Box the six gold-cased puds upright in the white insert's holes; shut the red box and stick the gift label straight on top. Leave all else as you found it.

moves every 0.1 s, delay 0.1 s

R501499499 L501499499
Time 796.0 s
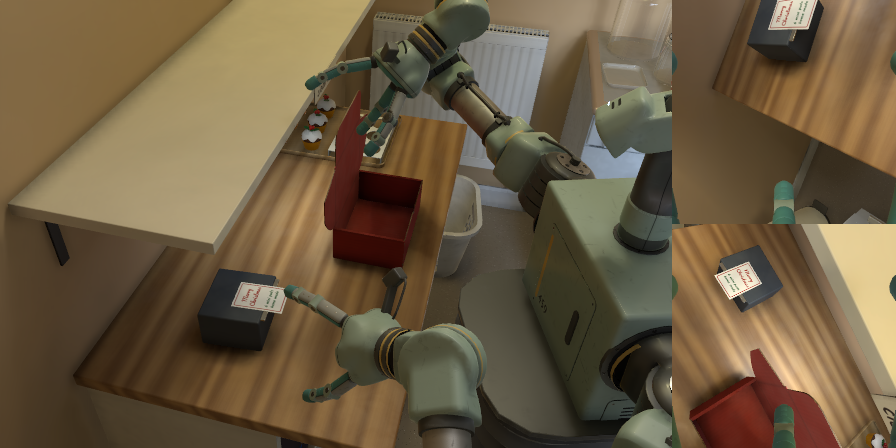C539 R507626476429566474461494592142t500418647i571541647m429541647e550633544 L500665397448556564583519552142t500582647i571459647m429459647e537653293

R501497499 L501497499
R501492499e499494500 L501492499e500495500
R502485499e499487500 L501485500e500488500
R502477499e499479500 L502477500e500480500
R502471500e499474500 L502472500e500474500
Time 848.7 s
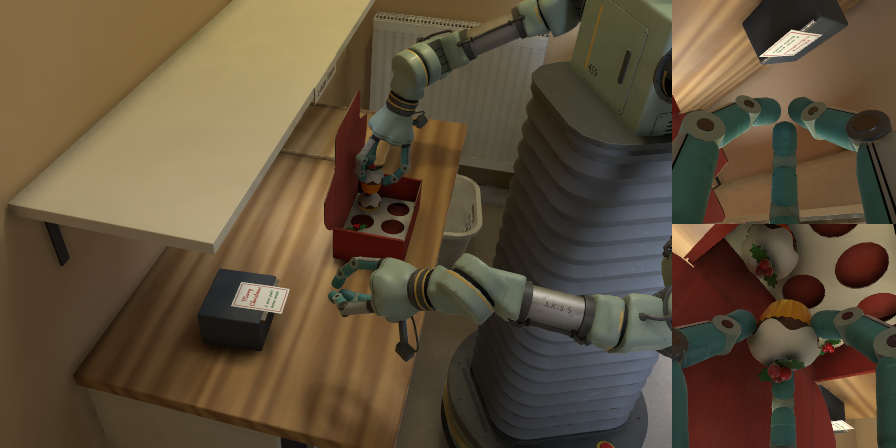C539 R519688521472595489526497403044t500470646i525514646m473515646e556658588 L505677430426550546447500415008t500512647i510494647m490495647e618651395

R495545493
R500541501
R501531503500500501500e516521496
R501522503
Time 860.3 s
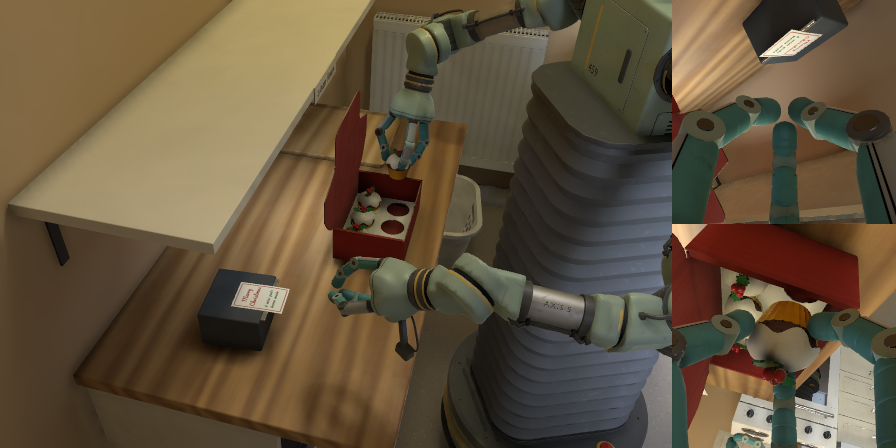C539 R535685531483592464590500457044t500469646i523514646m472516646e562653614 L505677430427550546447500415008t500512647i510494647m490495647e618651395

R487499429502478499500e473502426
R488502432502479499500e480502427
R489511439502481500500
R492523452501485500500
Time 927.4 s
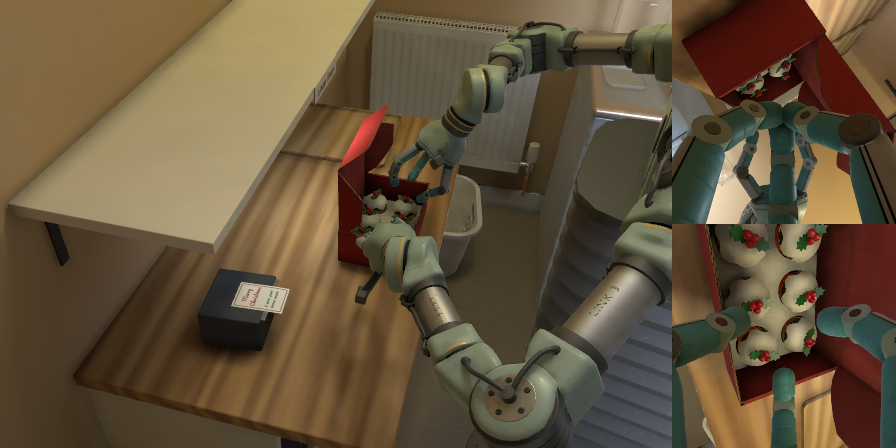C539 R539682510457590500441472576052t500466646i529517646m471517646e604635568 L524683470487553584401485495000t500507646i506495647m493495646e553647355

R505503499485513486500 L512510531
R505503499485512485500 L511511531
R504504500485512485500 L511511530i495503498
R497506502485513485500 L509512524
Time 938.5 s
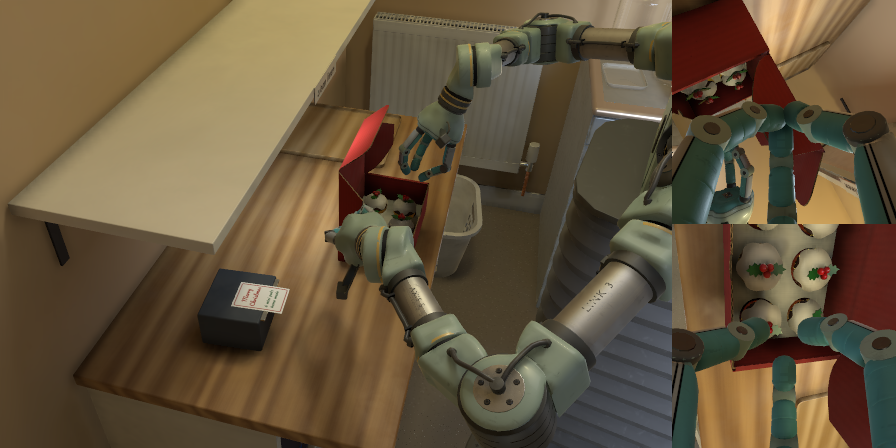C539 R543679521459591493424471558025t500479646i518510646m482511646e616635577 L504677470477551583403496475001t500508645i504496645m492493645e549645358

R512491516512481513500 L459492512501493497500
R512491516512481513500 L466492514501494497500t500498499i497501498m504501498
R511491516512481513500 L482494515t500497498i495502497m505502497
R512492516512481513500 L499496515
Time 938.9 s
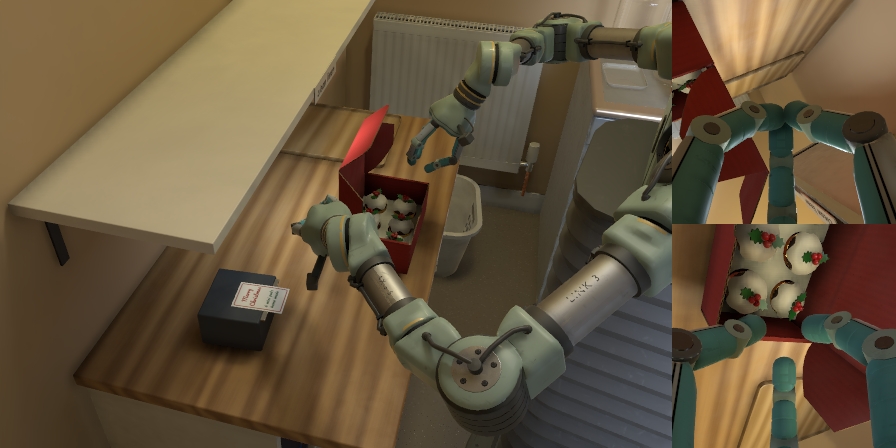C539 R546677527447585494420452536029t500477646i520511646m481511646e625637582 L491675473473551582405500469001t500508645i505495645m492493646e544646366

R511491517512481513500 L509497512t500500499i499500500m502500500
R510491517512481513500 L512498509
R506491517512481513500 Lm502500499
R502492517512481513500 Lt500498499i497502498m504502497
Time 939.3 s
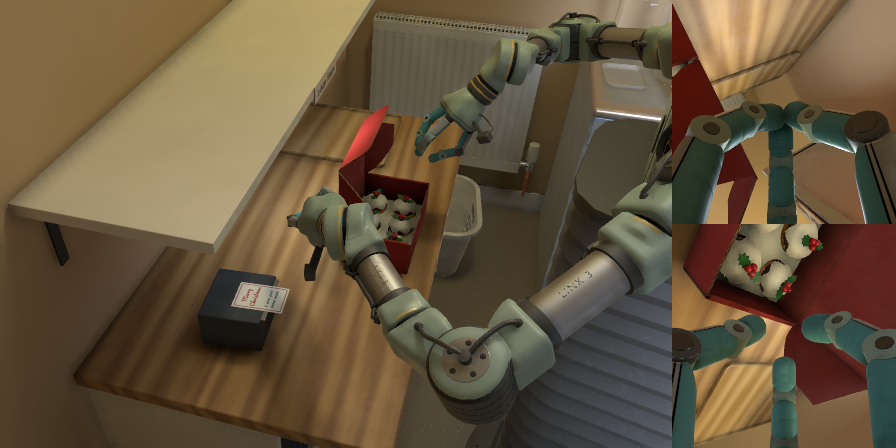C539 R548674532437577493423438511029t500477646i520511646m481511646e636639587 L492674477472551581405500468002t500509645i505495646m492492646e544647368

R497492518512481513500 Lt500497499i495502497m505503497
R495492519512481513500 L502499501
R493491520512481514500 Lt500500501i498500500m502500500
R493491520512481514500
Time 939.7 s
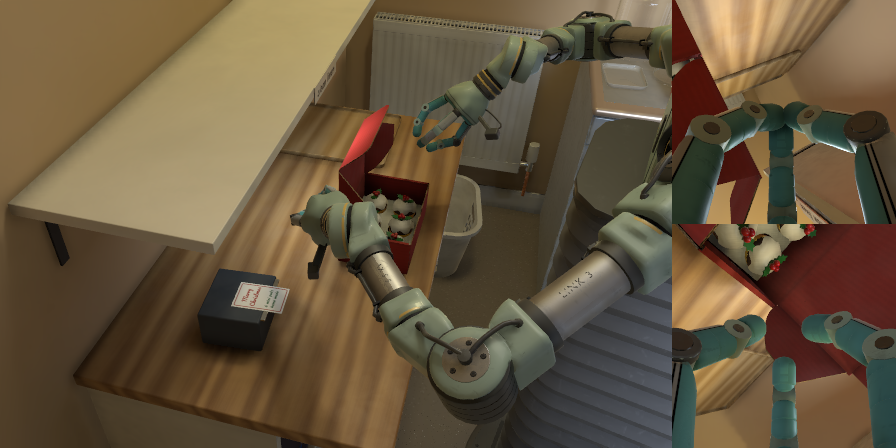C539 R547671538428569488433427487029t500477646i520511646m481511646e645639590 L493674478472551581405500468000t500508645i505495645m492493645e544647368

R493492519512481514500
R493491520512481513500 Lt500497498i495502497m505502497
R493491520512481513500
R493491519512481513500
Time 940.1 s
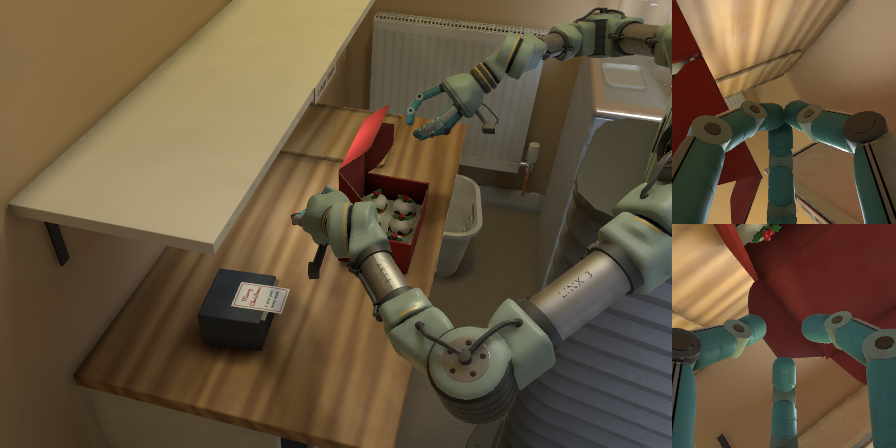C539 R544669544422559480450421464029t500477646i520511646m481511646e652637592 L493674478472551581405500468001t500508645i505495646m492493646e544647368

R493492519512481513500 Lt500501500i498500499m502500499
R491492518512481513500 Lt500500501
R485497513511484512500 Lt500499500
R479502507509487510500 Lt500497499i495502498m505502498
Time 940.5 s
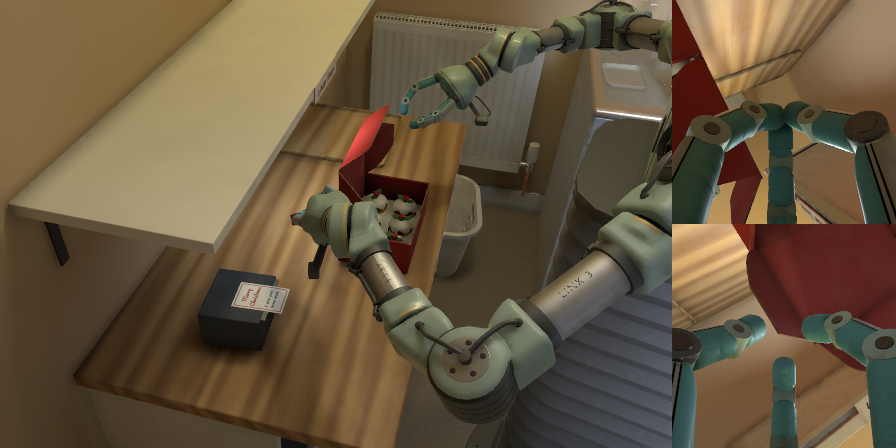C539 R541667550419551470470422445029t500477646i520511646m481511646e654632593 L493674478472551581405500468002t500509646i505495646m492492645e544647368

R478507499506492507500 Lt500497498i495502497
R480508494
R483509491 Lt500501500i498500499m501501499
R485509491 Lt500501500
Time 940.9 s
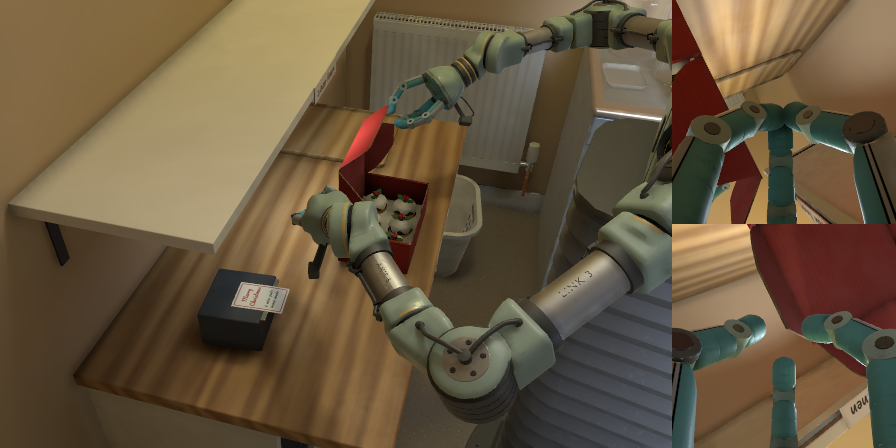C539 R534669550418547466482424438029t500477646i520511646m481511646e648634592 L493674478472551581405500468000t500507645i505495645m492493645e544647368

R487507492500500500500
R490505494 Lt500497499i495502498m505502498
hold
hold
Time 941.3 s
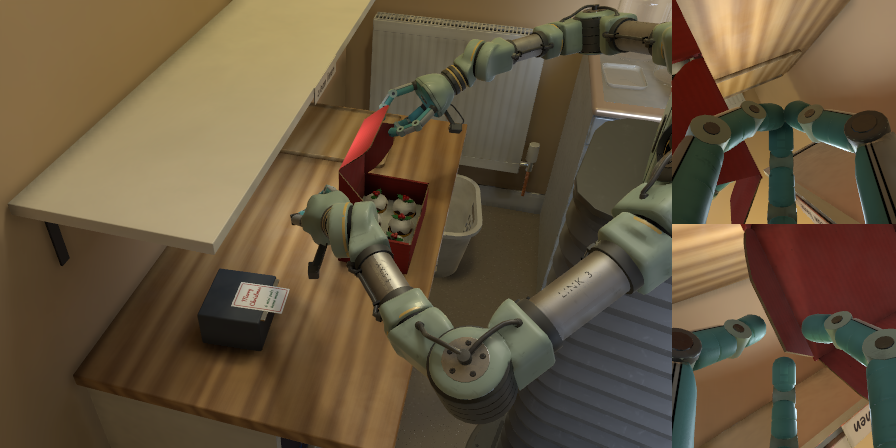C539 R529671548418547466482424438029t500477646i520511646m481511646e644636590 L493674478472551581405500468001t500508645i505495646m492493645e544647368

R500499499 Lt500501500i498500499m502500499
Lt500501500
Lt500499500
Lt500497498i495502497m505502497
hold
Lt500498499
R502499498 Lt500500501i498500499m501500499
Lm501500500
hold
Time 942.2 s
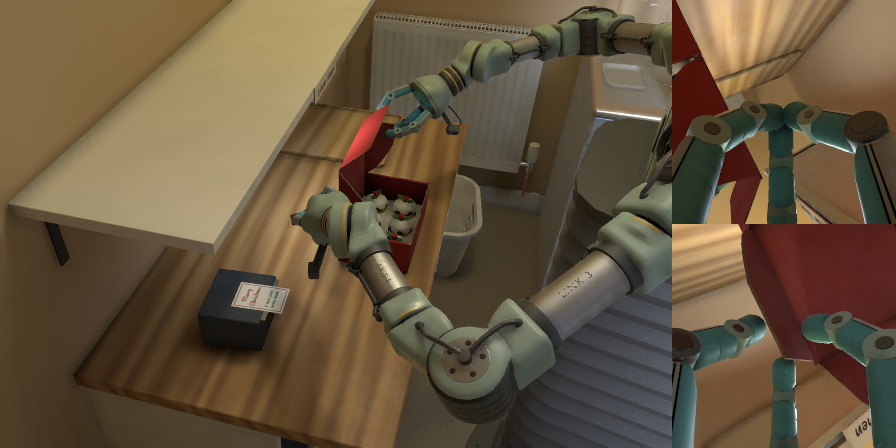C539 R529672548418547466482424438029t500477646i520511646m481511646e644637590 L493674478472551581405500468001t500508645i505495645m492493645e544647368

Lt500497498i495502497m505502498
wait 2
Rt500505500i496498500m503498500 Lt500501500i498501499m502500499
hold
Rt500505500i496498500m504498500
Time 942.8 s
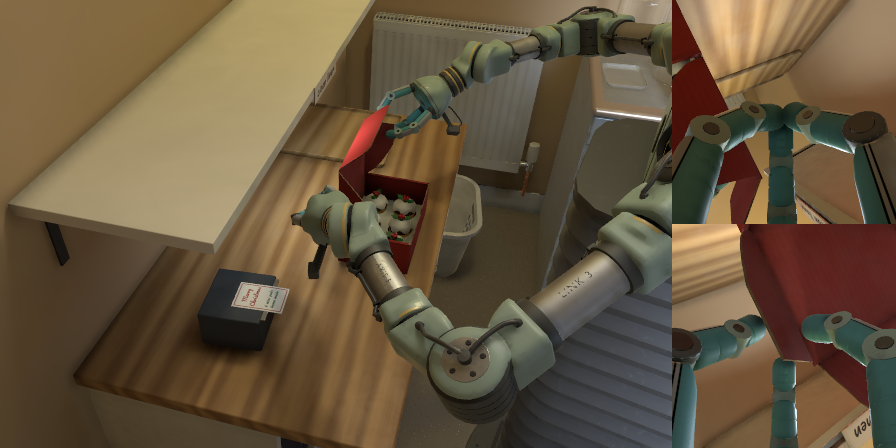C539 R529672547418547466482424438026t500480647i518511647m482511646e644637590 L493674478472551581405500468001t500508645i505495645m492493645e544647368

Rt500505500i496498500m504498500 Lt500498499i496501498m503502498
Rt500505500i496498500m504498500 Lt500497499i495502498m505502498
Rt500505500i496497500m504498500
Rt500505500i496497500m504498500 Lt500500501i498500499m502500499
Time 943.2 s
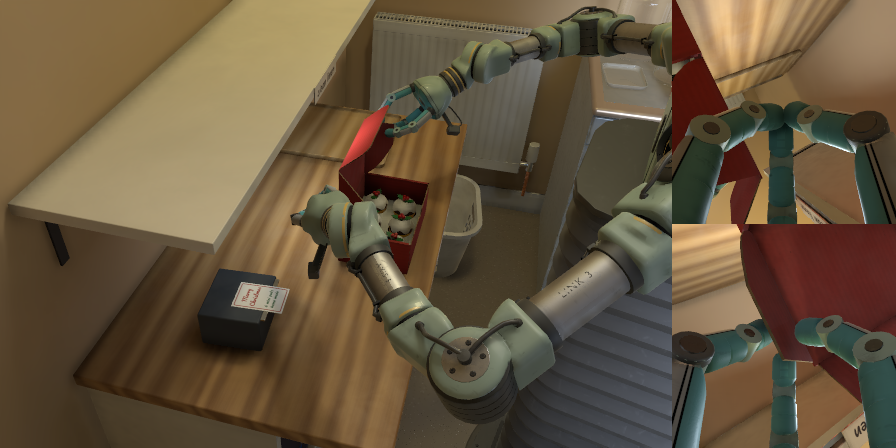C539 R529672547418547466482424438015t500486647i514508647m486508646e644637590 L493674478472551581405500468001t500508645i505495645m492493645e544647368

R501498499t500505500i496497500m504498500 Lt500501500
Rt500505500i495498500m504497500 Lt500500499
Rt500505500i495498500m504497500 Lt500497498i495502497m505502497
Rt500501500i499500500m504497500 Lm505502498
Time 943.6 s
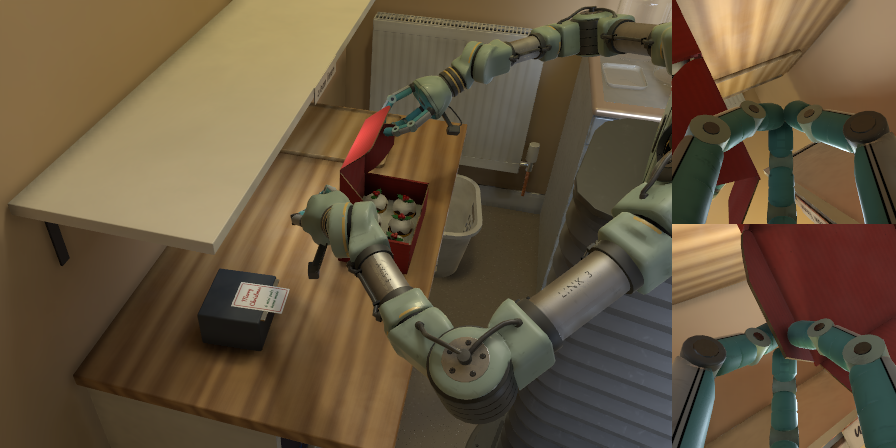C539 R529672548418547466482424438005t500491647i510506647m490506647e644637590 L493674478472551581405500468002t500508645i505495645m492493645e544647368

Rm505498500
Rt500502499i497498499m503498500 Lt500500501i498500500m501500500
Rt500506497i492495496m504498497
Rt500508497i490494495m507497495 Li498501499
Lt500497498i495503497m505502497
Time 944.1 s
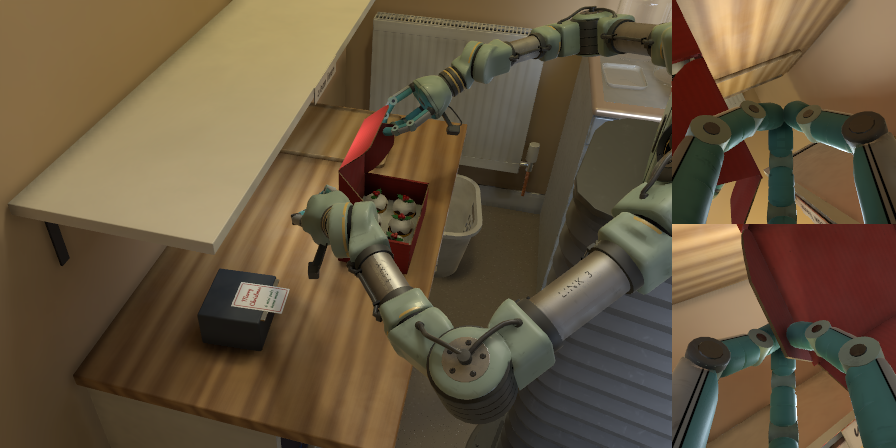C539 R529672547418547466482424438001t500492647i509505647m493504647e644637590 L493674478472551581405500468002t500508646i505495646m492492646e544647368

Rt500507497 L506498501
L513498504i495502497
L520498504t500501500i498500499m501500500
L524498503
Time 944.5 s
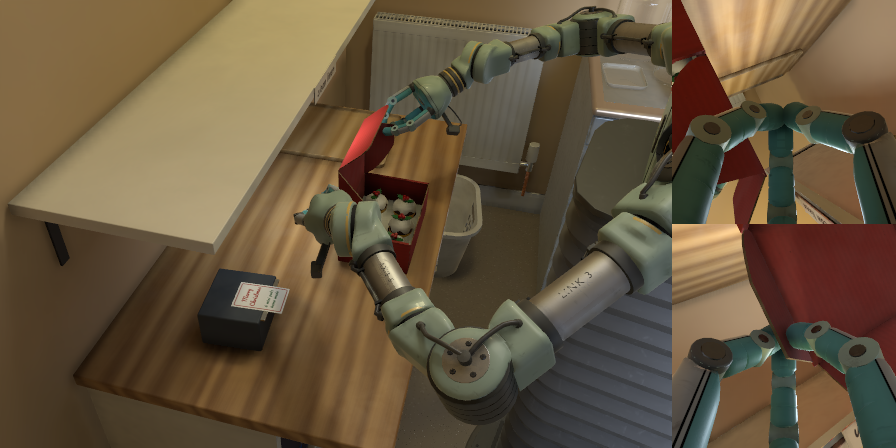C539 R529672547418547466482424438001t500493647i509506647m493504646e644637590 L495674479472551581405500468001t500508645i505495645m492493645e544647368

L525498501
L526499501t500497499i495502498m505502498
L525499503500501502500
L524499505499502505500i495502497
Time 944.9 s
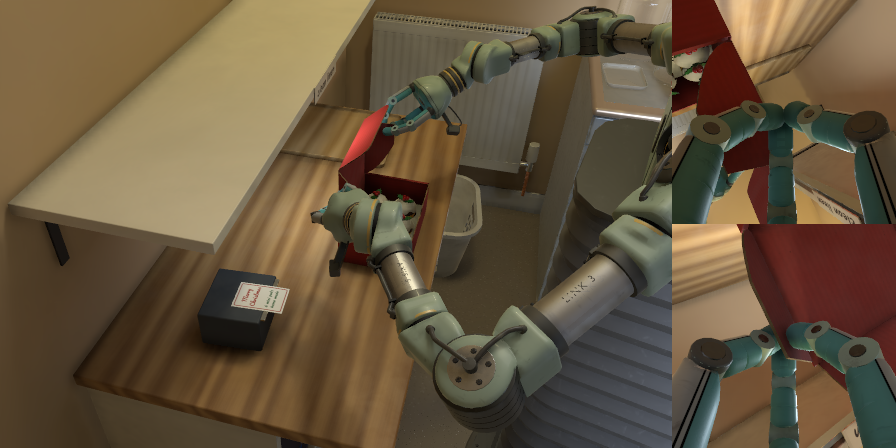C539 R529672547418547466482424438001t500493647i509506647m493504646e644637590 L503674479472551581405500468001t500507645i505495646m493493645e546649366

R503499496500503500500 L522499508498504508500t500501500i498501499m502500499
R505499491500509500500 L520498510497505509500
R506499485500515500500 L519498511497506509500m501500499e500510510
R505499482500520500500 L518499511497506509500t500497499i495502497m504502498
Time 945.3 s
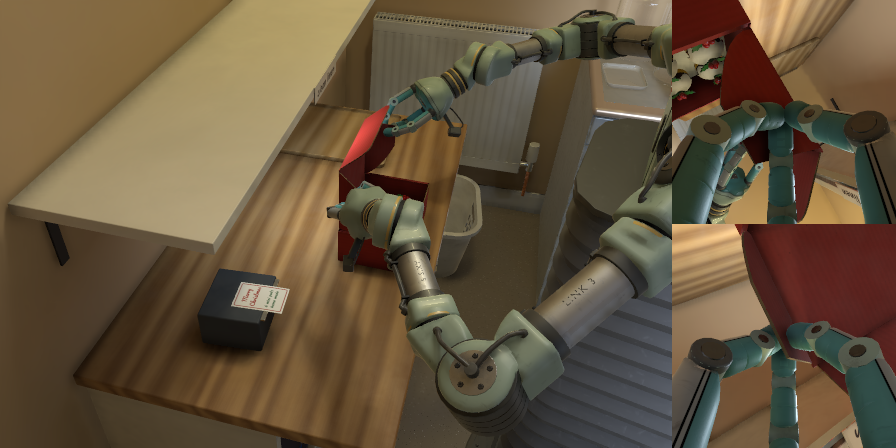C539 R530672546417547472477424439001t500493647i508506647m493504646e645641589 L510674482471550581404490472002t500509645i505495646m492493645e547651367

R503498481500522501500 L517499511497506510500m505502498
R501497482500522501500 L514499512497506510500
R500497483500520501500 L512498512497508510500t500501500i498500499m502500499
R499497485500518501500i492494495m507497496 L508499511497510510500t500501500
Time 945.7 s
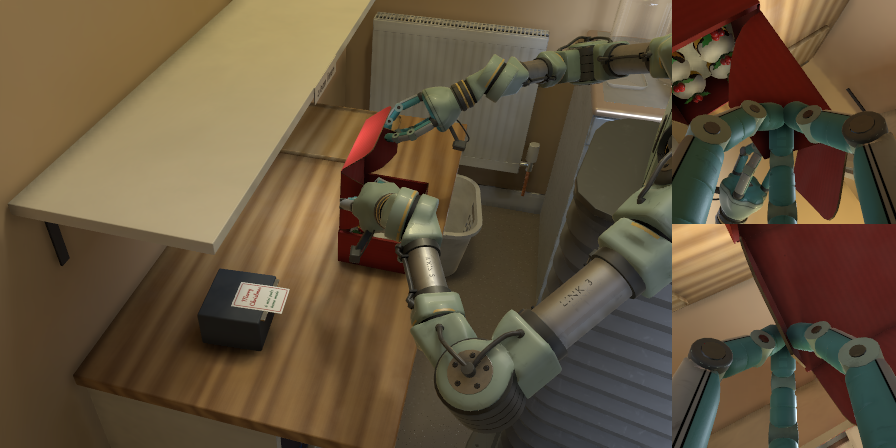C539 R530672541412547492464424446001t500493647i508506647m493503646e641654582 L514674486472550582404479480000t500508645i505495646m493494645e546654370

R502499487500514501500 L507500508496512510500t500499500
R506502489500510502500 L508502505495514509500t500497499i495502497m504501498
R512505491500505503500 L510503502494515509500
R517509492500502505500 L512506499493515508500
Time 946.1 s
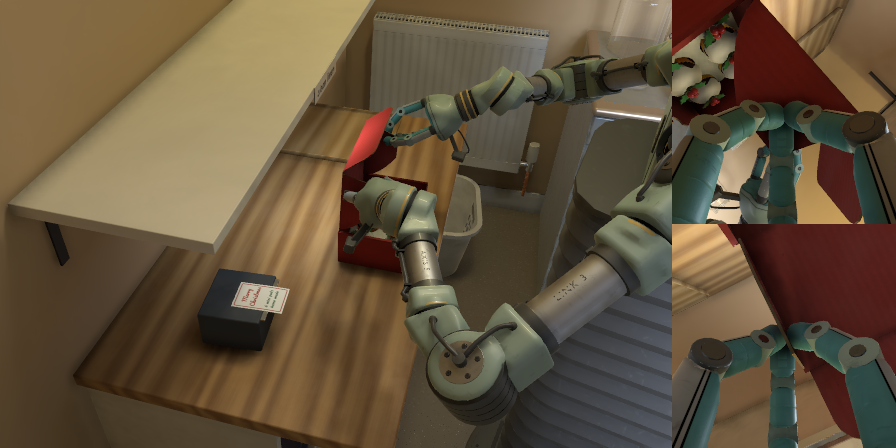C539 R531672537411546504458423452001t500493647i509506647m493503646e639661576 L517675488478552583405468495000t500508645i505495645m493494645e544651371

R520512493500501506500t500505497i493494496m506498497 L512508497493515509500t500500499i498500499m501500500
R521515493500500506500 L512510496493515509500t500501500m501500500
R520517493500500506500i492494495 L512511496494515509500t500501500
R519519494501499506500t500506497i491494495m507497496 L511512497494516509500t500497499i495502498m504502498
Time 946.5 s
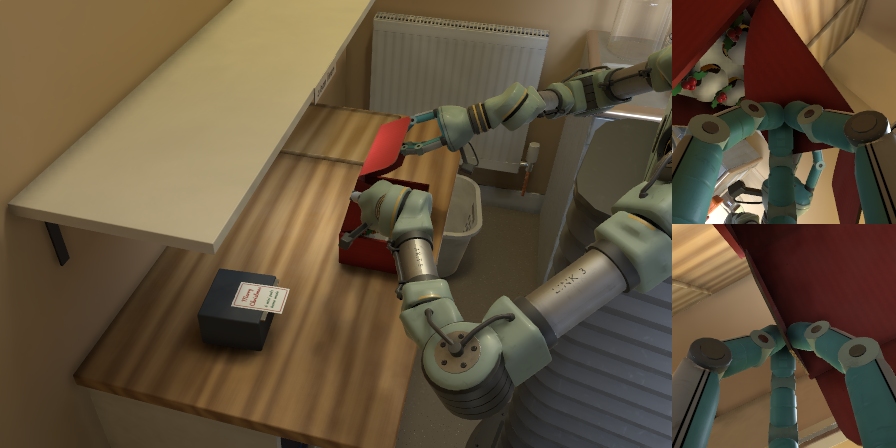C539 R537677535408540505463420452001t500493647i509505648m493503646e647667574 L520679487487557581410459514002t500509645i506495646m493493645e542647370

R518519496501498506500 L509512497494516509500
R516519498500497506500 L508511498494516509500t500499500i497501499m502501499
R513517500500496505500 L504508492495513507500t500501501m502501499
R511515501500496504500 L498503483497508505500i497502499m502502499
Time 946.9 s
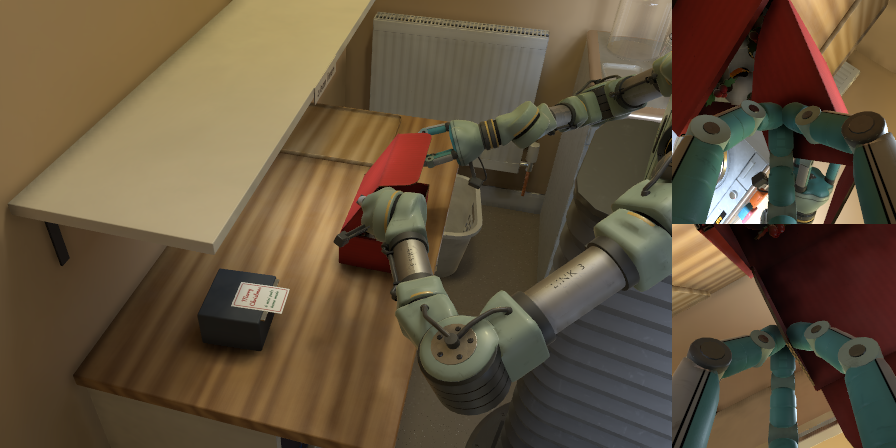C539 R542683534406533503470418451000t500493647i509506648m493503646e656671572 L523683486495561579418452532001t500507645i506495646m493493645e541645371

R509512501500496503500 L484501478498503501500i497503498m502503499
R507510501500496503500 L468501482499501498500t500499500i496503498m503503499
R505508501 L453503494498500496500t500498499i495503497m504503498
R504506502 L445505508497500495500t500497498i495503497m505503497
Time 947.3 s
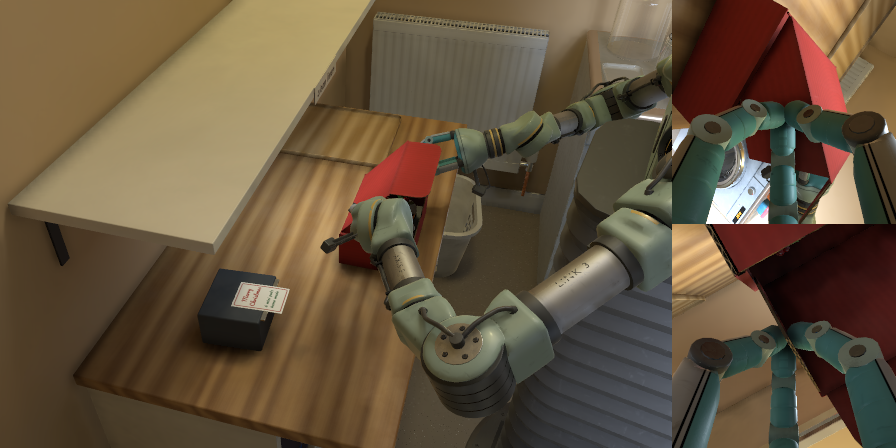C539 R544687534405530498475417450001t500494646i509506648m493504646e660672573 L515684480498563578419454535000t500508646i506496646m493495646e541642369

R503504502500500501500 L445508523496500495500t500499500i497502499m502502499
R503503502 L449511535495500496500t500499500
L464514545493501497500
L484516553491501498500m503501499
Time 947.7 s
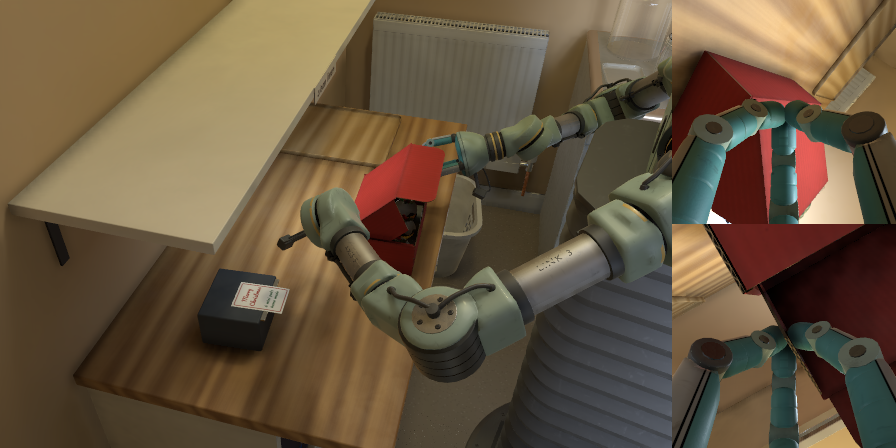C539 R545688535404529498476417450001t500494646i509506648m493504646e662672572 L498688489502566575417460538000t500509646i506496646m492495646e534644386

L503518557490501499500t500498499i496502498
L515520559489500500500
L520518555490501501500
L521515546490502502500
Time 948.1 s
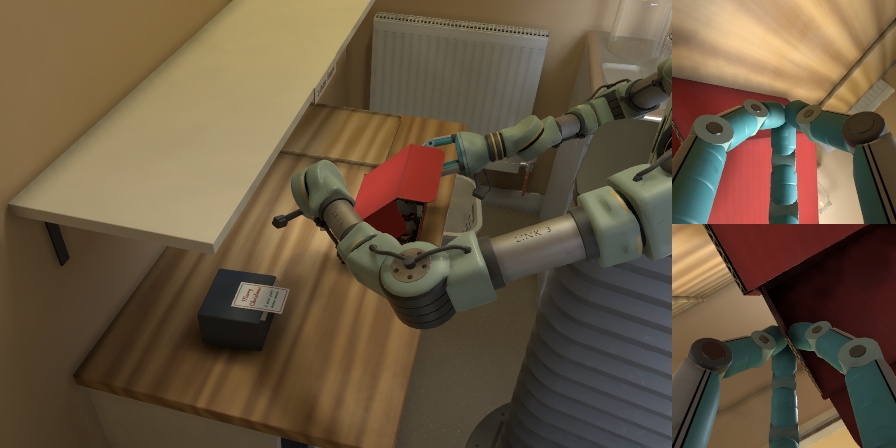C539 R545688535404529498476417450001t500494646i509506648m493504646e662672572 L499695508504574567417466543000t500508646i506496646m492495646e531644407

L520511536491504503500
L518508526492505504500
L515505518494505504500
hold
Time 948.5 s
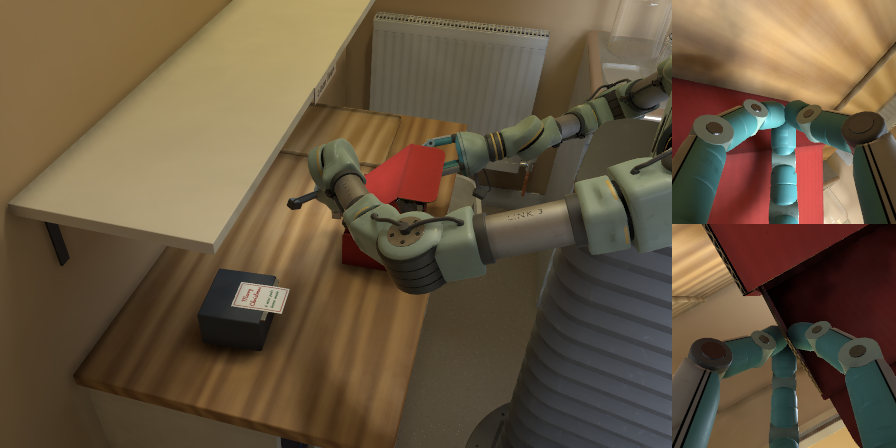C539 R545688535404529498476417450000t500494646i509506648m493504646e662672572 L505698518504580559420467550000t500508646i506496646m492495646e531644419

hold
L502499500
hold
hold
Rt500503498i496496497m503498498 L502498497500499500500
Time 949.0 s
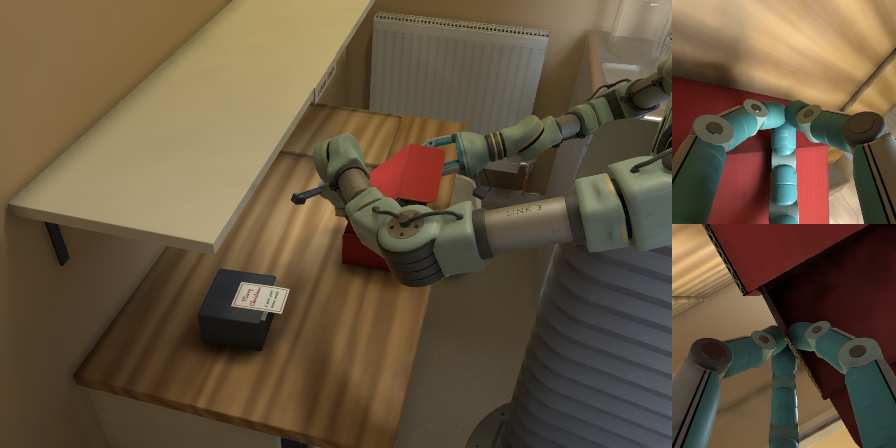C539 R545688535404529498476417450000t500494646i509506648m493504646e662672572 L506699519504581558421467552000t500508646i506496646m492495646e531643420

Rt500501500i499500500m501500500 L503498495500498500500
R502499499t500498500i501501500m499501500 L503498493500497500500
R506499498t500497500i502501500m497501500 L503499492500496500500
R517497495t500496500i503501500m496502500e511497503 L503499494
